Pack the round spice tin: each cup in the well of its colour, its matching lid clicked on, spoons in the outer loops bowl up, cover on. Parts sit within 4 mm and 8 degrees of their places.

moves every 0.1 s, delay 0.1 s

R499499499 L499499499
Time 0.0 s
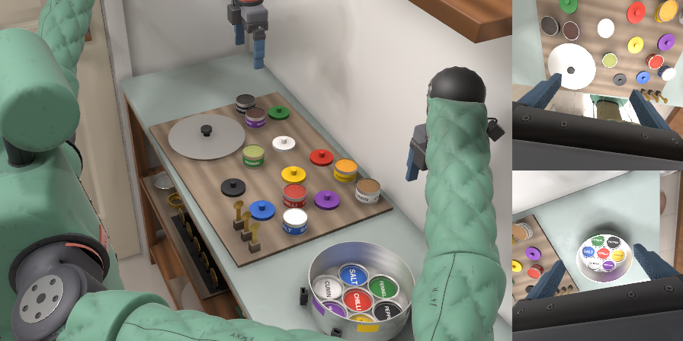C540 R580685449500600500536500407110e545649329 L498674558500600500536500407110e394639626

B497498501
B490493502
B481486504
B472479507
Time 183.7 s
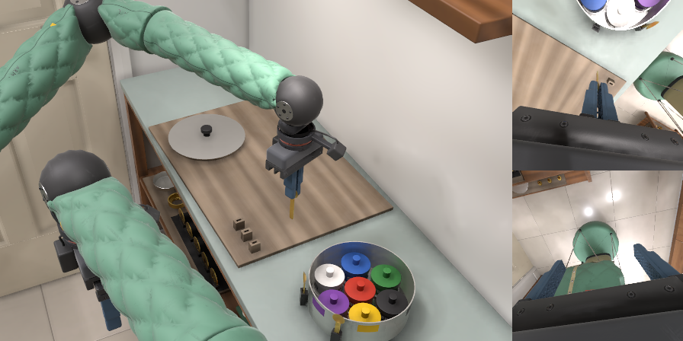C540 R445683392500600500545500411110e508625285 L522704472500600500434500424004e416640541

L508499494500481500500e513499490
L508498494500482500500e513499490
L508498494500482500500e512498490
L508498495500482499500e512499490
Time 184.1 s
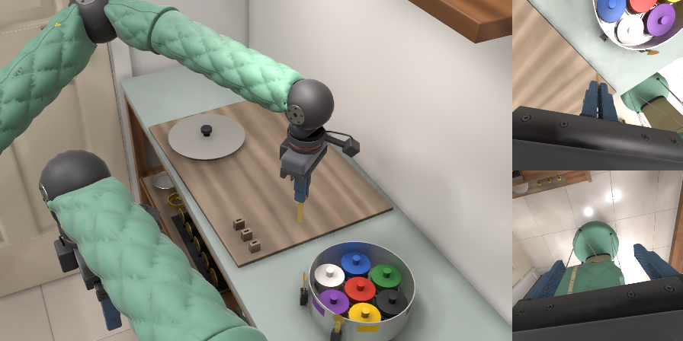C540 R445683392500600500545500411110e508625285 L525704470499600500455500411004e419639538

L508498495500481499500e511499491
L507499495500481500500e512499490
L508499495500482500500e513499489
L508499495500482500500e512499489
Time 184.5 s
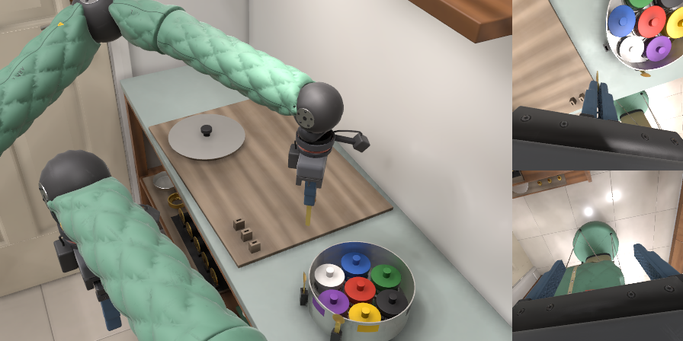C540 R445683392500600500545500411110e508625285 L529704468500600500483500402004e422636534

L508498494500482500500e512499489
L508498494500481499500e512500490
L508498495500481499500e511499490
L507499495500482500500e512499489
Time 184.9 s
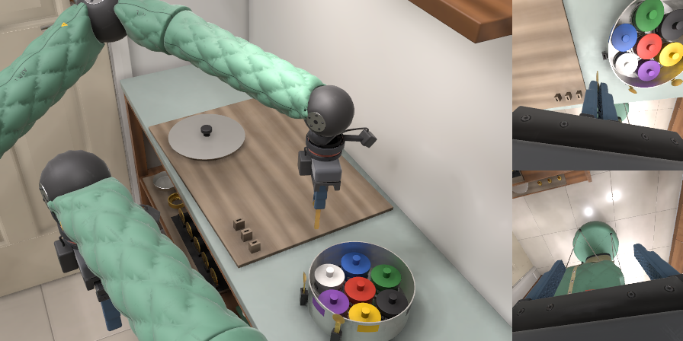C540 R445683392500600500545500411110e508625285 L534704465500600500511500401004e425634530

L507500495500482500500e512501489
L508501496500482500500e512502489
L508504496499484499500e512503490
L506506496500486499500
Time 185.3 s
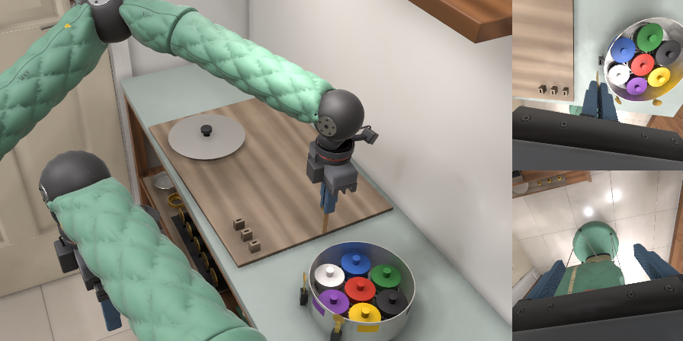C540 R445683392500600500545500411110e508625285 L537705463500600500537500407004e428632526

L502504498500491500500
L500500499
hold
hold
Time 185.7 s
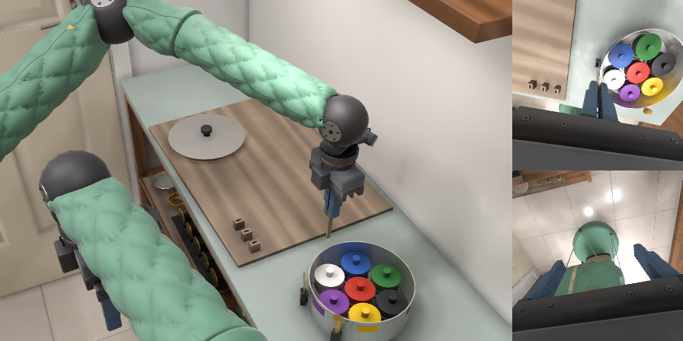C540 R445683392500600500545500411110e508625285 L539707462500600500547500412004e430631524

hold
L499498500500499500500
L499502500500498500500
L500509499500497500500
L500510499500497500500
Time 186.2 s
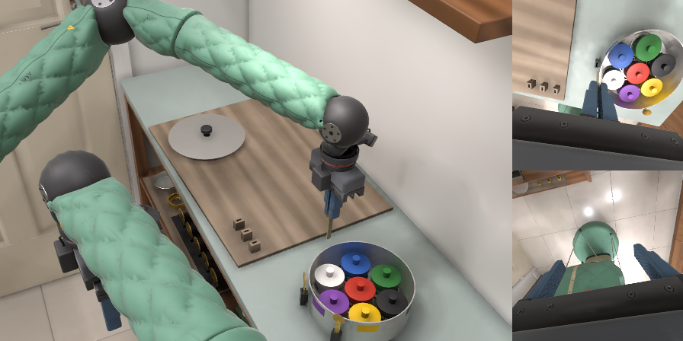C540 R445683392500600500545500411110e508625285 L539708462500600500549500413004e430632524

L500504500
hold
L498498501
hold
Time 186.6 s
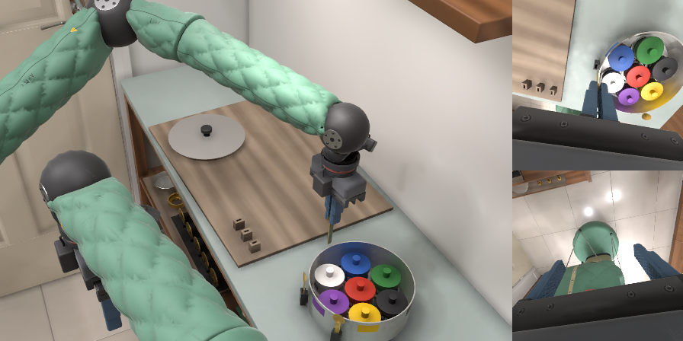C540 R445683392500600500545500411110e508625285 L540710461500600500550500414004e431633524

hold
hold
L498499501
hold
L498498501
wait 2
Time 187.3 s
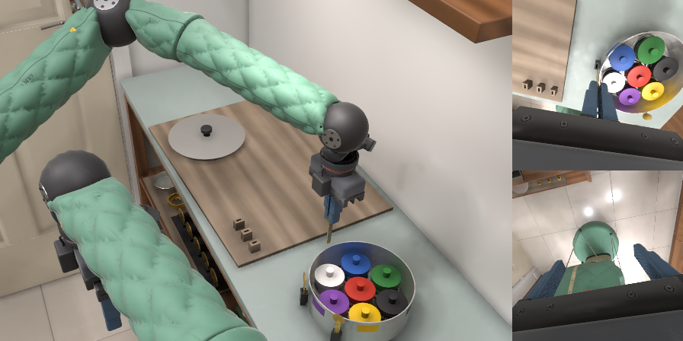C540 R445683392500600500545500411110e508625285 L539710462500600500550500414004e431633524

L498507501500500499500
L498515502501500498500
L499517502501500498500e506508499
L499515501501500498500
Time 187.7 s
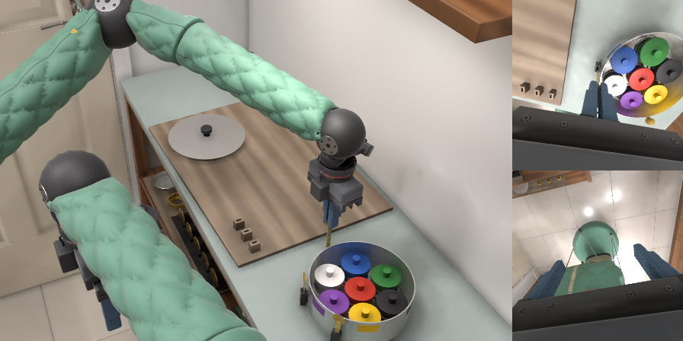C540 R445683392500600500545500411110e508625285 L539715462501600501550500414004e431634525

L498510500
L498506500
L499505501
L499505501
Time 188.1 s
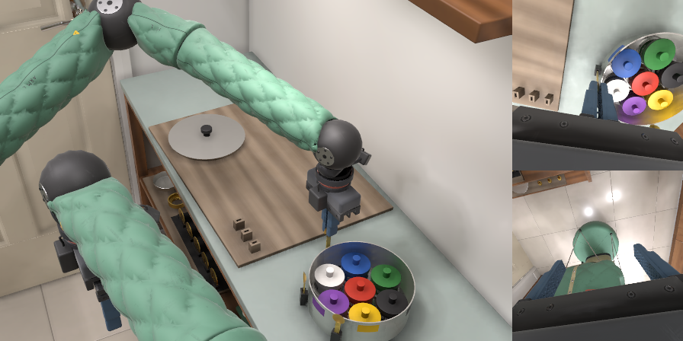C540 R445683392500600500545500411110e508625285 L539719462502600502550500414004e431635525

hold
hold
hold
L499505500
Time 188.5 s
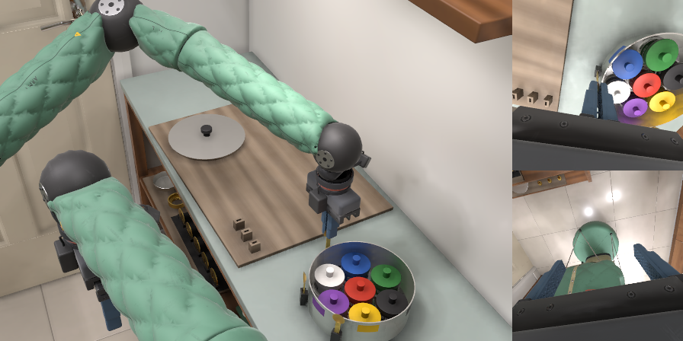C540 R445683392500600500545500411110e508625285 L539721462502600501550500414004e432636525

L499512500
L499514501
L498511501
L498507500
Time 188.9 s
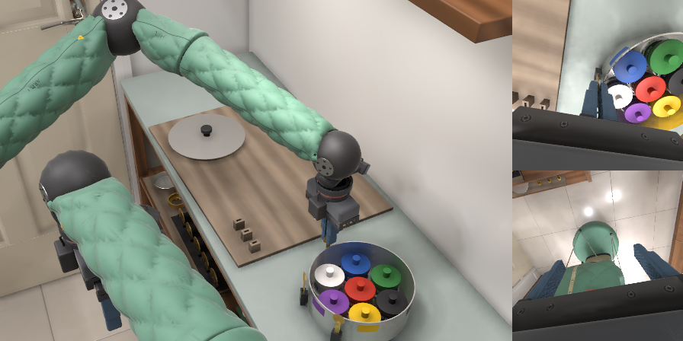C540 R445683392500600500545500411110e508625285 L539726462502600502551500414004e433639525

L498501500500500500513
hold
L499499500
Le505502497
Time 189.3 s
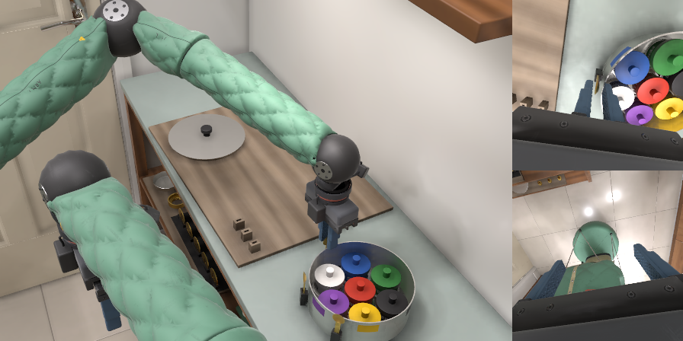C540 R445683392500600500545500411110e508625285 L539727462502600502551500414017e433640526

L499497500
L498486501
L496477504
L489475517
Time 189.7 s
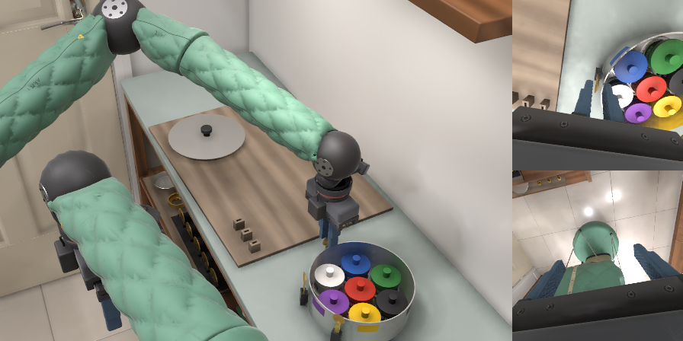C540 R445683392500600500545500411110e508624285 L539724463502600502551500414017e433638525

L480481531500500500535e478497518
L473488543e471499525
L470496546500501500500e469505528
L470498547e468508528
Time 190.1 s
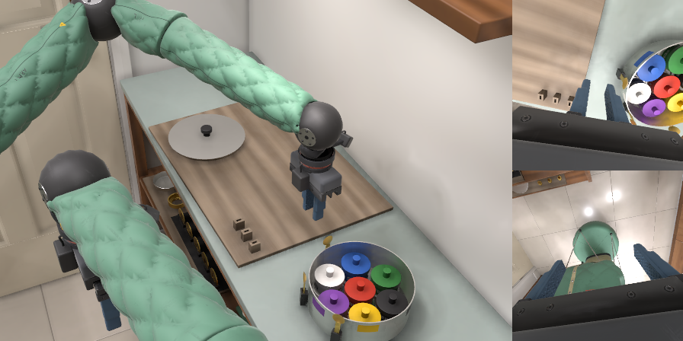C540 R445683392500600500545500411110e508624285 L530717477502600502550500414035e422635533

L470499547500501501500e468509526
L470499548e467509525
L470499547e466510524
L470498546500501501500e467511522
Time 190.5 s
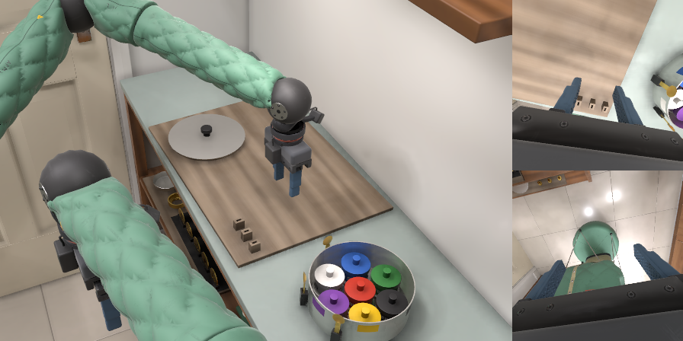C540 R445683392500600500545500411110e508625285 L517718497502600501549500413052e405637546

L470498547e466511521
L470499547e466511519
L470499547e466513518
L470498547500501500500e466513516
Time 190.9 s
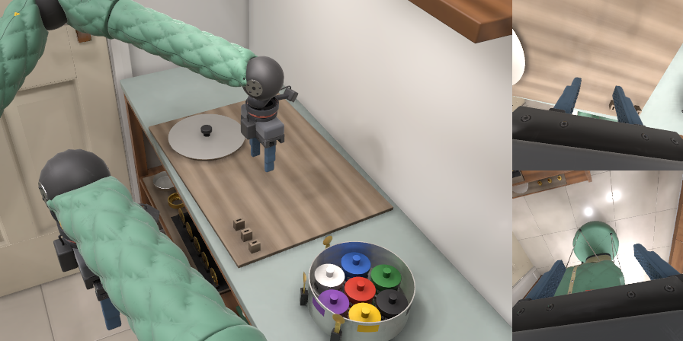C540 R445683392500600500545500411110e508625285 L504718518501600501548500412052e387640555

L470498547e467512514
L470498546500501501500e469514513
L470499547e471513511
L471499545e472512509
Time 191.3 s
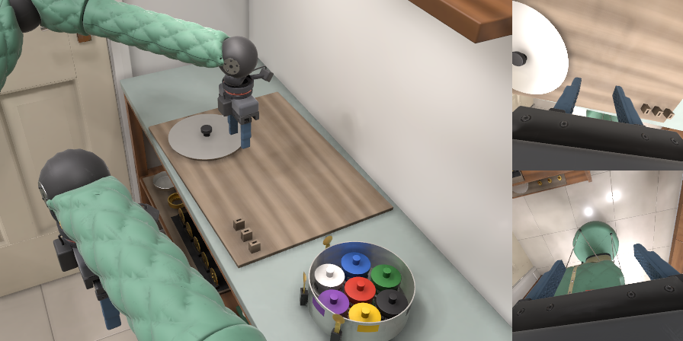C540 R445683393500600500545500411110e508625285 L491718539501600500547500412052e369646563

L471498546e470514509
L471498545500501500500e474513507
L471499546e475513506
L473501541500501501500e480513505
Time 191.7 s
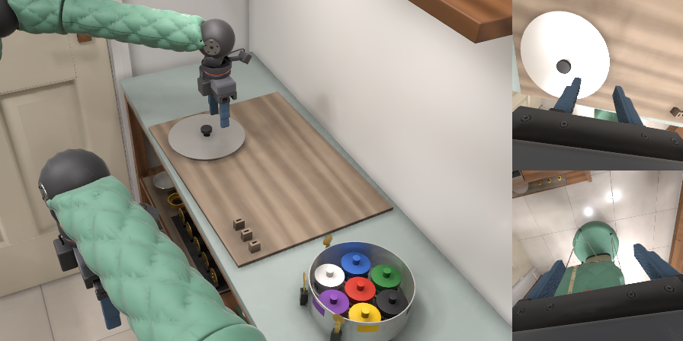C540 R445683393500600500545500411110e508625285 L479718559501600500546499411052e354651567

L476506537e484519506
L485512524e492523506
L492515510e500517504
L498509501e505508502
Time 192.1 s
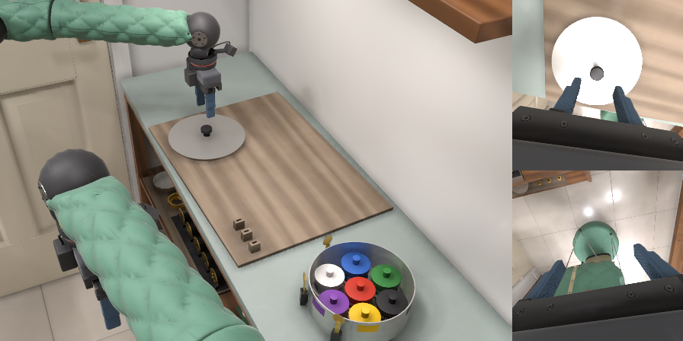C540 R445683393500600500545500411110e508625284 L470722573500600499546499411052e344659569

hold
hold
hold
hold
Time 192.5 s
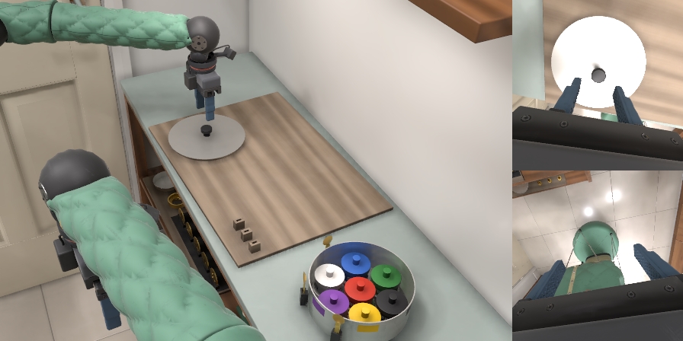C540 R445683392500600500545500411110e508625284 L470724573500600500546500411052e344661570

hold
L500499498
L500498497
hold
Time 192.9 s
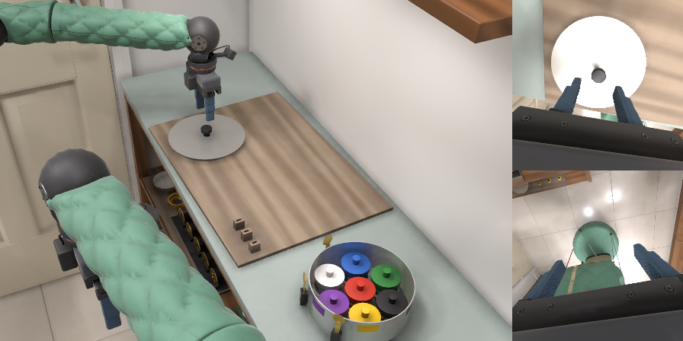C540 R445683393500600500545500411110e508625284 L470724573500600500546500411052e344661570

hold
L500498499
hold
L500504499
L499514498
L499523498
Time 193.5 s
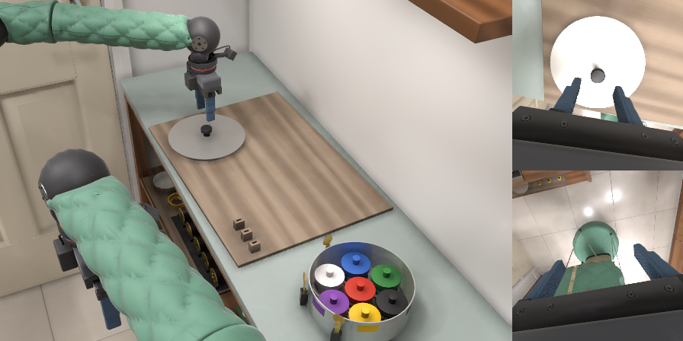C540 R445683393500600500545500411110e508625284 L471725573500600500546500411052e344661570

L499525499
L500523499e508505501
L500518499e508501500
L500510498e507501500
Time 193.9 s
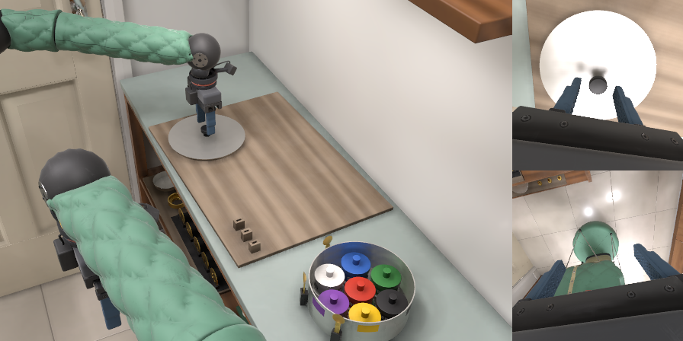C540 R445683393500600500545500411110e508625284 L470736573500600500546500411052e345665570

Le506502500
hold
hold
L499498499500500500460
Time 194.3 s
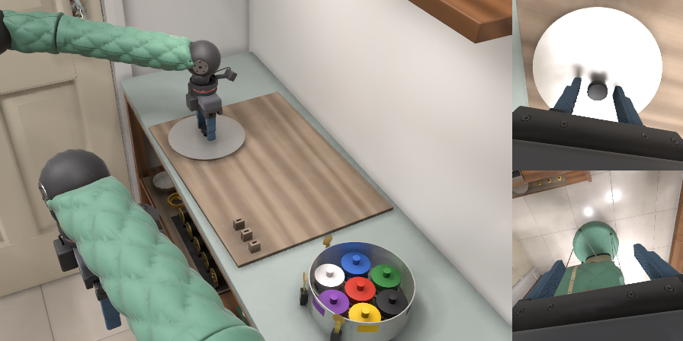C540 R445683393500600500545500411110e508625284 L470739573500600500546500411052e345665570

L499498499500500500460
L500498499500500500460
L500498499500500500471
hold
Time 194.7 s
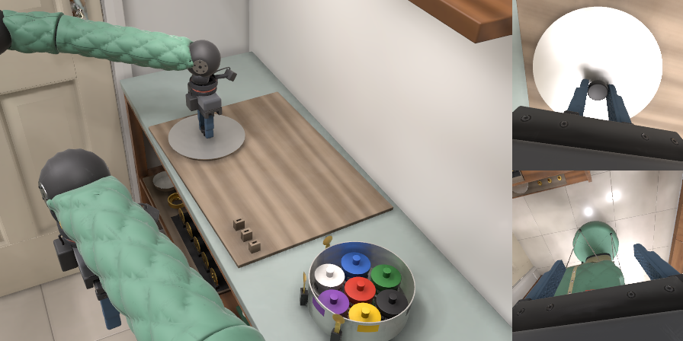C540 R445683393500600500545500411110e508625284 L470739573500600500546500411029e345665570

hold
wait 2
L499486499
L500473498
L500459498
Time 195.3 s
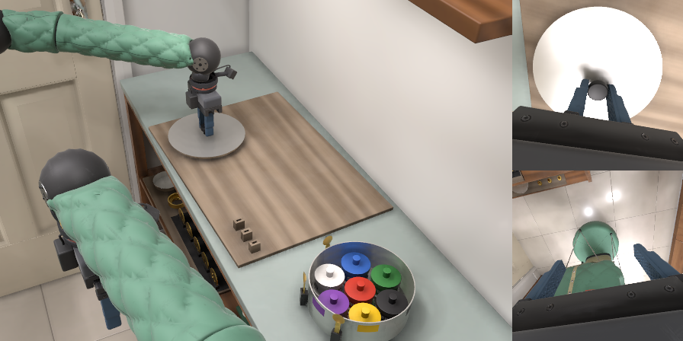C540 R445683393500600500545500411110e508625284 L470736573500600499546500411029e345665570

L501451495e506485497
L507449487e512481496
L513454477e520480495
L520468466e527482494
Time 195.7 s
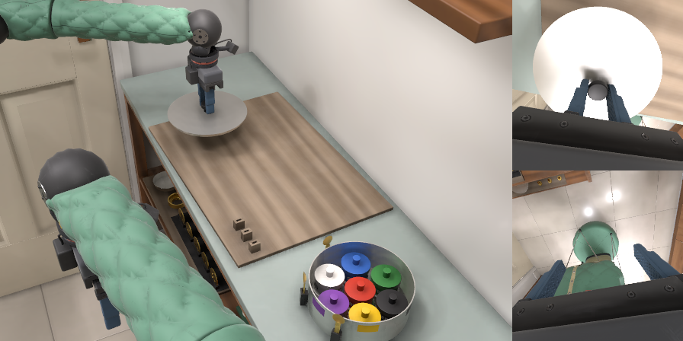C540 R445683393500600500545500411110e508625284 L472716569500600499546500411029e345659569

L526481457e534483493
L528491453e537486493
L527495452e538487492
L528498451e540489491
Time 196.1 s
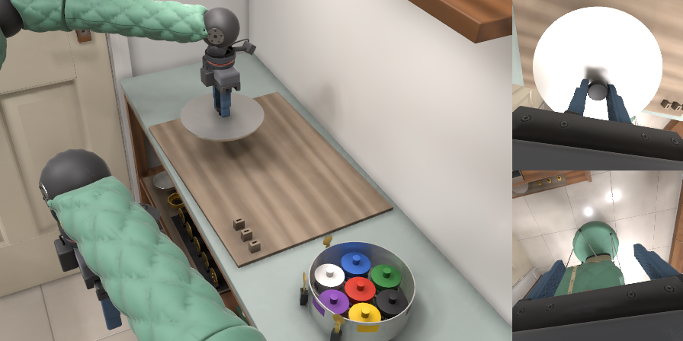C540 R445683393500600500545500411110e508625284 L484709551500600500546500411029e356651566

L527498453e541491490
L528498452e542492489
L528498452e543491487
L528498453e543490485
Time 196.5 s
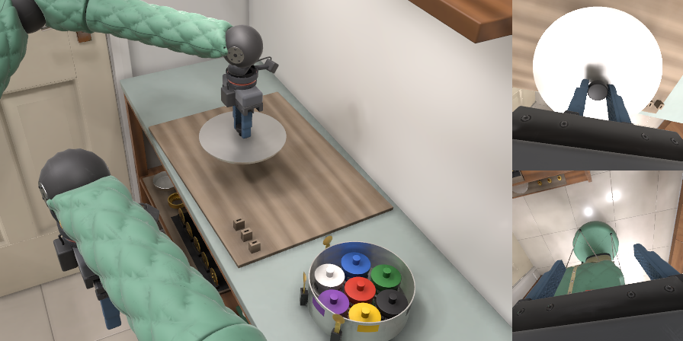C540 R445683393500600500545500411110e508625285 L496710531499600500546500411029e372646562

L528497452e544491483
L527497452e545493481
L527498453e544495480
L527498453e545495478
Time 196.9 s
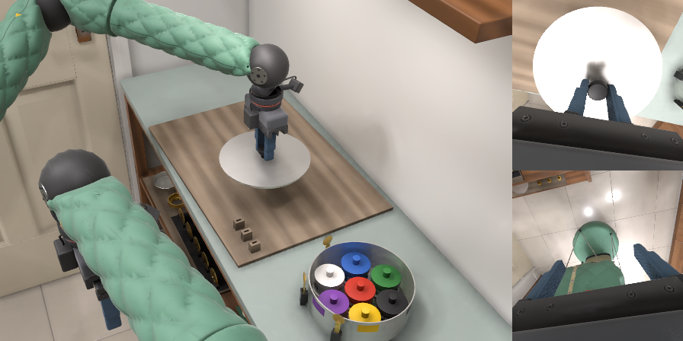C540 R445683392500600500545500411110e508625285 L509710510499600500546500411029e389641555

L527497453e544496477
L528497452e546497474
L527498453e544498473
L527498453e544499471
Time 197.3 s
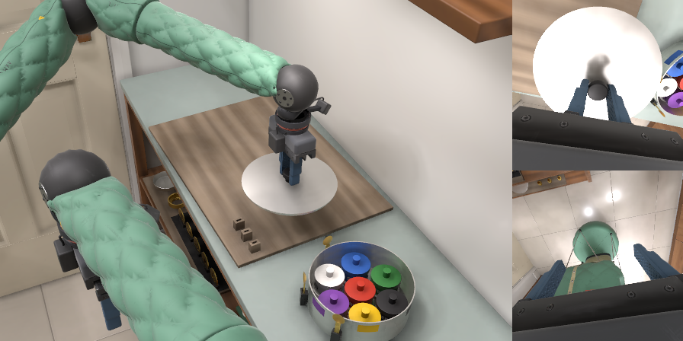C540 R445683392500600500545500411110e508625285 L522709489499600500546500411029e406638545

L528498453e543501470
L527498453e542502468
L526498454e541503467
L524501459e538506469
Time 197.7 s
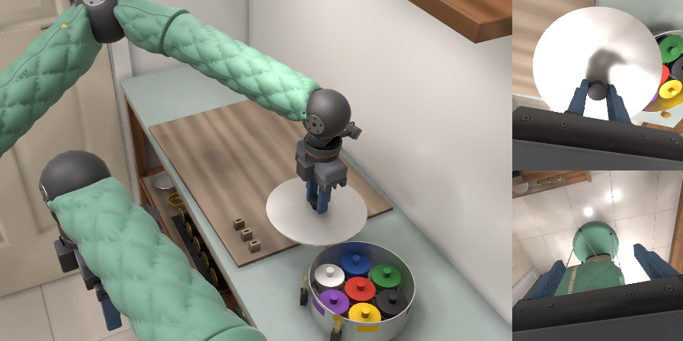C540 R445683392500600500545500411110e508625285 L534710469499600500546500411029e423636532

L521506463e534509472
L512512477e524511482
L505514490
L500509499
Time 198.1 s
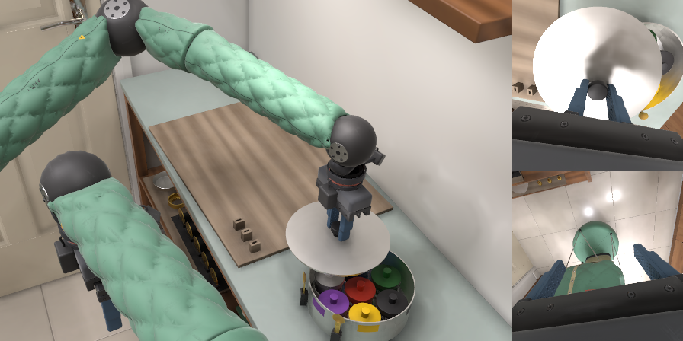C540 R445683392500600500545500411110e508624285 L542714455499600500546500411029e436637522

hold
hold
hold
hold
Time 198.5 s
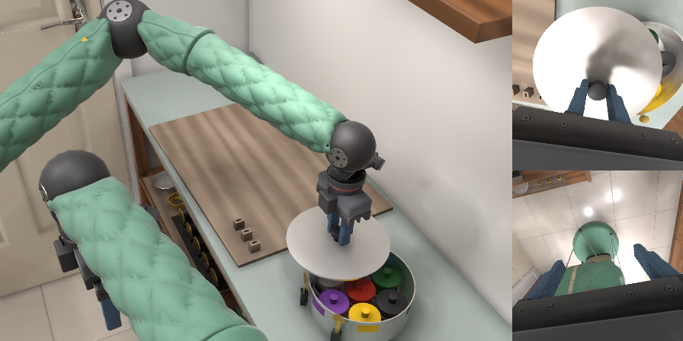C540 R445683392500600500545500411110e508624285 L542716455500600500546500411029e436638522

hold
L498498502
hold
L498498502
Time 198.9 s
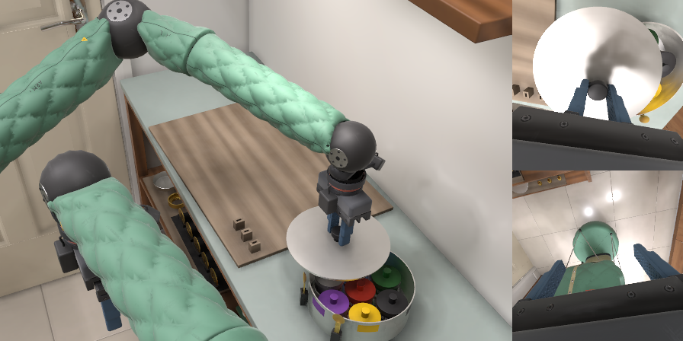C540 R445683392500600500545500411110e508624285 L542716456500600500546500411029e436638522

L498498501
hold
hold
L504498492
L510498482
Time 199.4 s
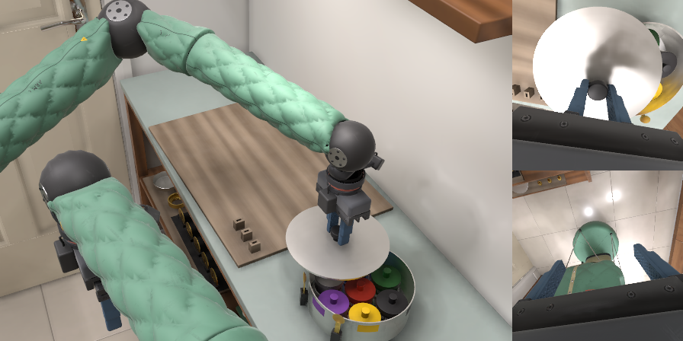C540 R445683392500600500545500411110e508624285 L542716456500600500546500411029e436638522

L515499472e525506474
L519500468e527507470
L517505470e525510473
L512510478500500499500
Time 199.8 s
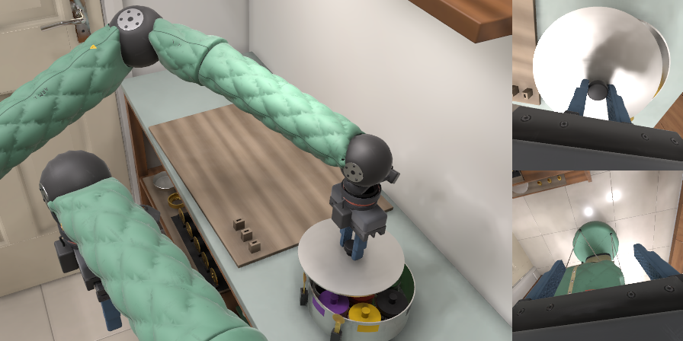C540 R445683392500600500545500411110e508625285 L549716445499600500546500411029e444639513

L505511490
L500511497
L499508500
L499506500
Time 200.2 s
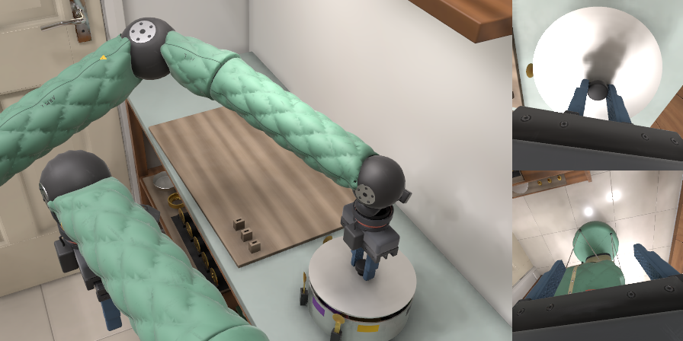C540 R445683392500600500545500411110e508624285 L553722439500600500546500411029e449642508

L499507500
L498507500
L498504501
hold
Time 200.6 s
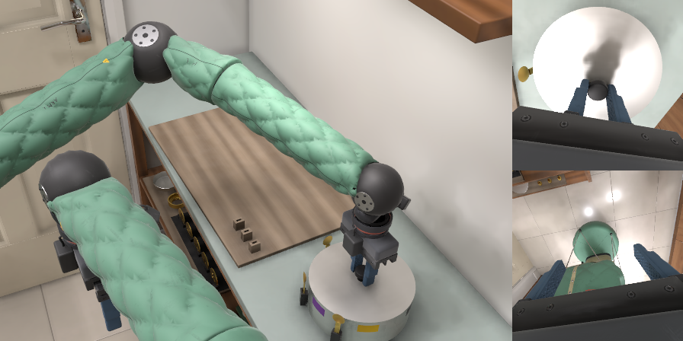C540 R445683392500600500545500411110e508624285 L553725439500600500546500411029e450644509

hold
L498501500
L498500501500500500523
L498499501
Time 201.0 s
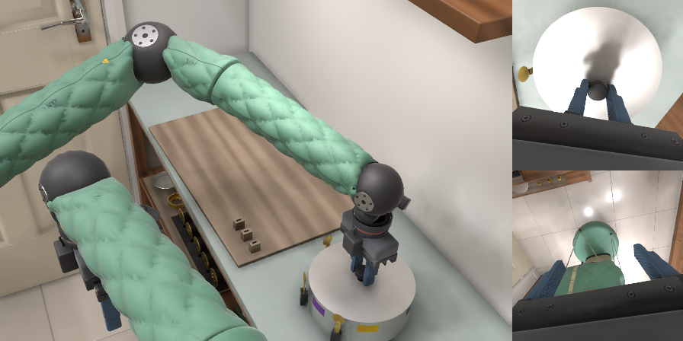C540 R445683392500600500545500411110e508624285 L553725439500600500546500411029e450644509

hold
hold
L498496500
L498487500e503497494
